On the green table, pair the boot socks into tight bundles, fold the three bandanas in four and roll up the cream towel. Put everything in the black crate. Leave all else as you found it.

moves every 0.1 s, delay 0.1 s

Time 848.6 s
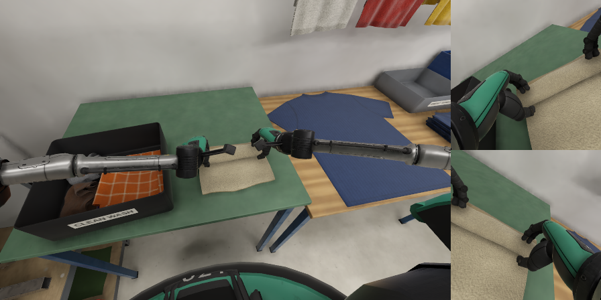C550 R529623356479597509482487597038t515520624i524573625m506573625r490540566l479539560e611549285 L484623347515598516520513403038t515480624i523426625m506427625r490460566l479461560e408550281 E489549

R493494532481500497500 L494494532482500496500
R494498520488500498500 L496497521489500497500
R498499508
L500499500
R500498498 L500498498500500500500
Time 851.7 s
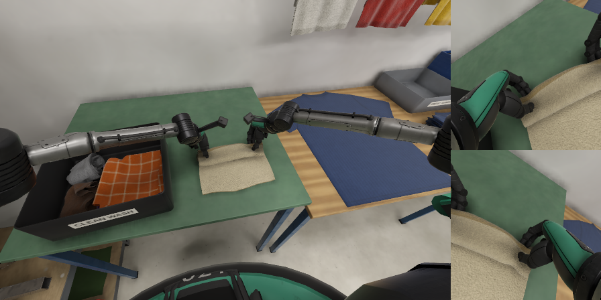C550 R526629365484598485481512597016t516530624i524561626m506561626r490540566l479539560e600550297 L483629357520598492519488403020t515472624i523436625m506438626r490460566l479461560e415550285 E489549

R502501494507500501500t499504501i500494500m500494500 L500499495507500502500t500495500i500504500m500507499
R501501496t499506500i500494500m500493499 L501499497505500501500t500494500i500505500m500507499
R500502498502500500500t499507499i499493499m500492498 Lt499493499i500505500m500507499
Ri499491499m500492499 Lt499498499i500506500m500508499
Rt499504499m500493499 Li500507499m499503498
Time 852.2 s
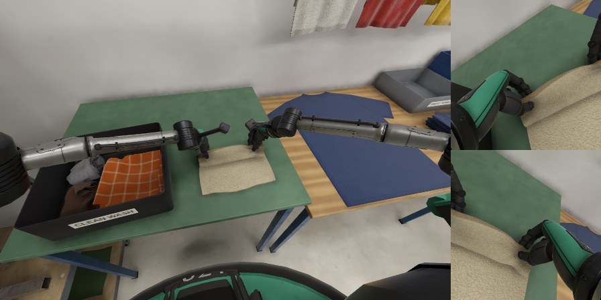C550 R527628364483598493481504598009t516531626i525556627m507555626r490540566l479539560e603550294 L483628355519598499519496402014t516470625i524441626m507442627r490460566l479461560e413550284 E489549

Rt500510498i498494498m499496498 Li500508499m499502498
Rt500519495i497490496m499492495r500500497l500501498 Li500507499
Rt501526492i496488495m499490494l501500497 Li499507499
Rm499490495r500500497l501500497 Li499507498
Rt503524492r500500497l501500498 Lt500493499i498504499m500503499
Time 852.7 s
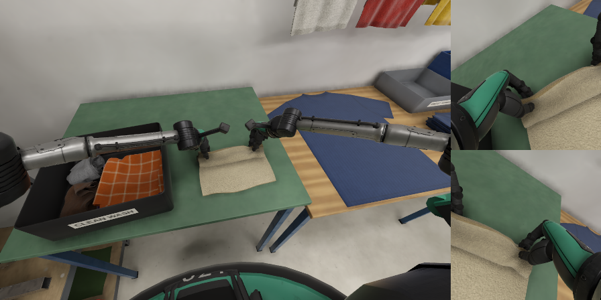C550 R526628364483598493481504598003t513532626i523550625m507552625r490540564l479539557e603550294 L483628355519598499519495402013t516473625i525447626m506442626r490460566l479461560e414550284 E489549

Rr500500497l500500498 L500501500t500486496i498506497m500506497r500500498l500500498
Rt504525492r500500497l500500498 Lt501479494i497509496m499509496r500500497
Rr500500497l500500498 Lt501478494i497510496m499510496r500500497l501500497
R502501499m499491496l500501498 L500499500501500500500t500480494r500500497
R503500499501500500500r500501497l500501498 L500498500502500500500r500500497l501499497
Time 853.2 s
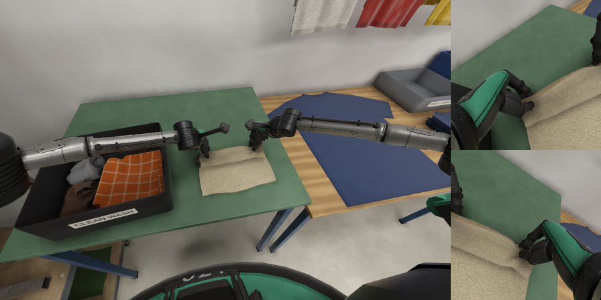C550 R526628364483598493481504598003t513533626i523550625m506552625r490540560l479539554e603550294 L483628355519598499519495402007t517469625i524448626m506445625r490460563l479461557e414550284 E489549

R503497499502500500500i498491496m499490495l500501498 L499495500503500501500t500481494i497511496r500500497
R503494499504499501500 L499492500504500501500m500508496r500500497l500500498
R503492499506499501500r500501499l500501499 L499490499506500501500r500499497l500500498e495495499
R503490498507500501500l500501499 L500489497508500501500t500481494i497511496m499508496l500500498
R503490497508501501500r499501499 L500490496509500502500r500499498l500499498
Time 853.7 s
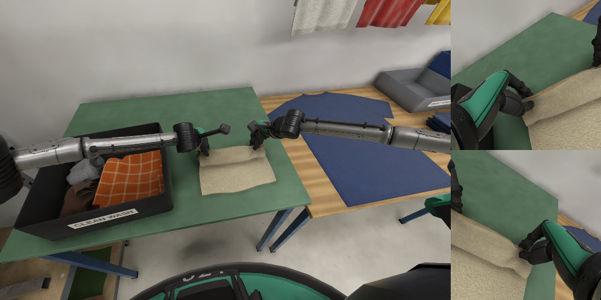C550 R527625363482598498480498598003t513533626i523549625m506551626r490541557l478541552e605550292 L483625355518598506519503402006t517468625i524448626m507446625r490460559l479460553e412549283 E489549

R503491495509500502500r499501499e510497490 L500492495509500502500t500481494r500499498l500499498
R503493494510500502500e510498489 L500493494509500502500i498512496m500509496
R503493494510500502500r500502499e509500489 L501494493509500502500r500499499l500499499
R503495493510500501500e509502488 L501495493510500502500t500480494r499499499
R502496492510500502500e508503488 L501497492510500502500i496511496m499509496
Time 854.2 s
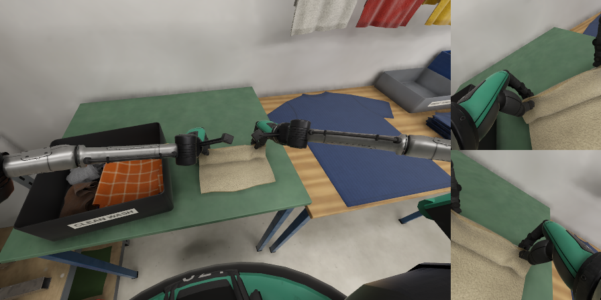C550 R528622361479597513481482597003t513533626i523549625m506551626r490543556l478542551e610549287 L484621353515596522519519404005t518469625i525450626m507447625r490458556l478459551e409550281 E489549

R503497491510500502500e508502488 L501498491510500502500t499478493r499499499
R503497490510500502500 L501498490509500502500
R503498490510500501500 L502499489509500502500m498509495r500499500
R502499491509500501500 L502498490508500502500
R502499492507500501500 L501500491507500502500i495512495
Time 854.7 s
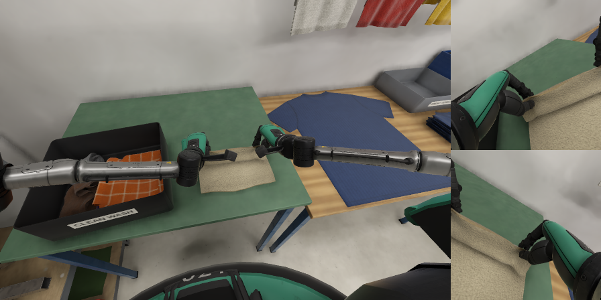C550 R529620357476592530481466592003t513533626i523549625m506552626r490543556l478542551e613550281 L484620349511592537518535408005t518468625i525449626m507447626r490457556l478458551e408553280 E489549

R502499494505500501500 L501500494505500501500
R501499496503500501500 L500500496503500500500e502500501
hold
hold
hold
